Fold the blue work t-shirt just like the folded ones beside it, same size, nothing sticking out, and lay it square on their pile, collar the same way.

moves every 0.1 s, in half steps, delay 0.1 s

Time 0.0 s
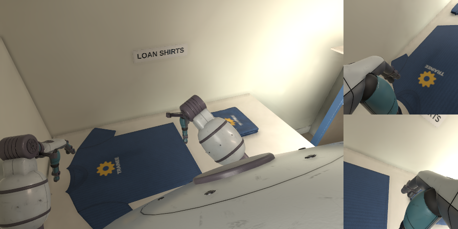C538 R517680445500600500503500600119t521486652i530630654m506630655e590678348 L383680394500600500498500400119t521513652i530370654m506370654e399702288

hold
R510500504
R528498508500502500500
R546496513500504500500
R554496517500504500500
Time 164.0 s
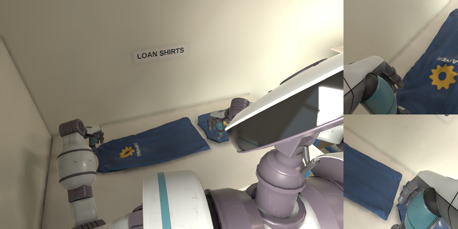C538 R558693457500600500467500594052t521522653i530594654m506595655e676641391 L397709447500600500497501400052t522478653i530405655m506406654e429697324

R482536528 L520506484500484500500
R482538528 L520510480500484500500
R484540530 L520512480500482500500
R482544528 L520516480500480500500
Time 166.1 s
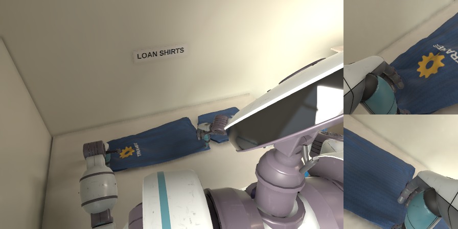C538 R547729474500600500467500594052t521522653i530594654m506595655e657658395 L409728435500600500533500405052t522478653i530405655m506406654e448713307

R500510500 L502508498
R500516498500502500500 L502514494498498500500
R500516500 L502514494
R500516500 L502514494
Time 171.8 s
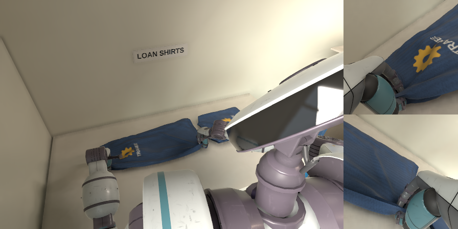C538 R546737474500600501467499595006t523550649i529576652m506577652e656662394 L410737433500600500533500406005t523450649i529426652m506424652e450714304

Rt499497501i500499500m500500501 L500508500t500501501i500502500m500500501
R502510500t499497501i500500501m500500501 Lt500502502i500501501m500500501
Rt499496501i500501501 Lt500503502i500500501m500499501
Rt500496501m500501501 Lt500503501i500499501
Rt500495502i500503501m500502501 Lt499505501i500497501m500497501
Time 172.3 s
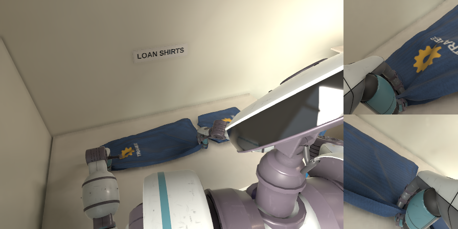C538 R546737474499600501467499595010t522546651i530575653m506577653e655662394 L410736433500600500533500406008t522454651i529427653m506424653e450714304

Rt500493502i500504501m500503501 Lt499508501i500494501m500496501
Rt499493501 Lt499508501i500493501
Rt500494501i500505502 Li501493502m500496502
Ri500505502m500503502 L500508502t500505501i501493502m500496502
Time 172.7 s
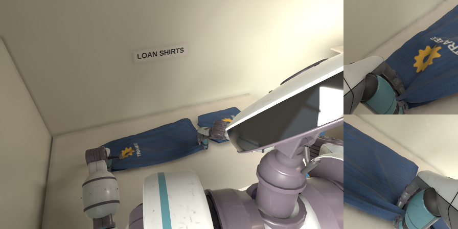C538 R547737474499600501467499595018t522539653i530576653m506578653e656662394 L410736433500600500533500406017t521461652i529425653m506423653e450714304

R500510502t500501500i500503501m500502501 Lt500500501i500496501m500497501
R500510502t500508498i500500499m500499500 Lt501492499i500501500m500501500
Rt501514497i500496499m500497499 L500508502t502485496i500506498m500503499
R500508502t501515496i500494498m500497499 Lt502482495i500509498m500505499
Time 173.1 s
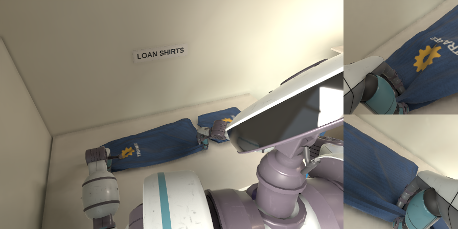C538 R547737474500600501467499595019t521538653i530577654m506579654e656662394 L410736433500600500533500406020t521463653i530422654m506421654e450714304

Rt502519494i500489497m500495498 Lt502480493i500513496m500507498
R502508498t503524490i500484494m500492497 L500506500t502481493i500512496m500506498
Rt503526488i500482493m500491497 Lt503474489i499517493m500508497
Rt503527488i499481493 Lm501508497
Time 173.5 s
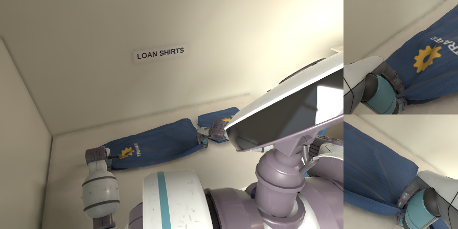C538 R546737474500600501467499595004t522549650i530573653m506574652e655662394 L410736434500600500533500406004t523451651i530427653m506426652e450714304

R502508500m501492498 L500508500t503472487i499519493m501509497
R502510500t503528487i499480492m501492497 L500508500i500520493
R502510500t504529487i500479492m501491497 Lt503471487m500509497
Rt504528487 Li500520492
Rt504529487 Lt503470486i500521491m500510496
Rt504530486i500478491m500491496 Lt504469486i500522491
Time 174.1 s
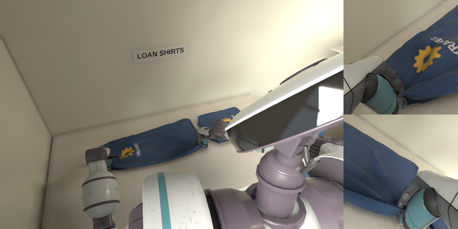C538 R546737474499600501467499594003t522549651i529573653m506572653e656662394 L410736433500600500533500406003t523451651i530428653m506428653e450714304

hold
hold
Lm501510496
Rm501491496 Lt503468485
hold
Li498523491
Lm500511495
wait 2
R502498502 L500498504500500500500t502467484
R500486504502500500500 L498486506502502502500
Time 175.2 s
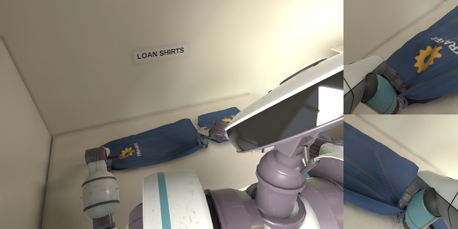C538 R546737474499600501467499594003t522549651i527573653m506572653e656662394 L410736433500600500534500406002t524452652i533429654m506429653e450714304

R496474508 L496472508i496523490
R494464508504500500500 L496464508504500502500
R494460508504500502500 L494462508504500502500
R496462506504500502500 L492462508504500502500
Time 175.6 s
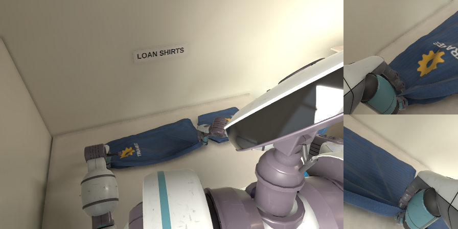C538 R546732475499600503467497594002t522549651i527573653m506571653e656660395 L409731435499600503533503406002t524452652i532428654m506430653e449713305

R494458510506500502500 L490458512506500502500
R492458512506500502500e500482510 L492456514506502502500
R490456514506500502500i502477491e500480512 L490454514506502502500
R490450514506500502500 L488452516506500502500
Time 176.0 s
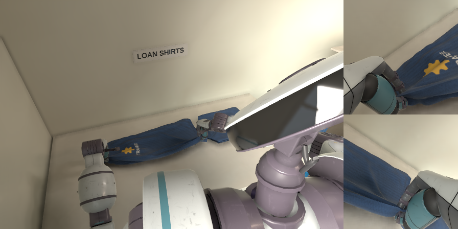C538 R544722478498600507467493594002t522549651i527573653m506571653e657658396 L407722438497600507532507406002t524452652i531428654m506430653e446712308

R488452514506500502500t504530486 L486452518506500502500m500511496
R488450518508500502500m500491497 L486448520508500502500
R488450520508500502500 L486450520508500502500t503466484
R486450518506500504500t503531486m500490496 L486450522508500502500i498524489
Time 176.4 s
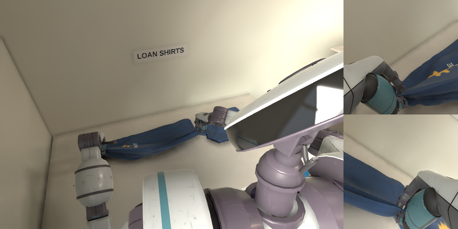C538 R542711481496599512467487594002t523549651i530573654m506572653e656654398 L405710442496599512532513406002t523452652i531428654m505430654e443709312

R484450520506500504500e492482514 L484450524508500504500
R484450522508500502500i499476490e490480514 L482452524508500504500
R484452522508500502500t504532485e488484514 L482454524508500502500
R484456522508500504500e488486512 L482454524508500502500
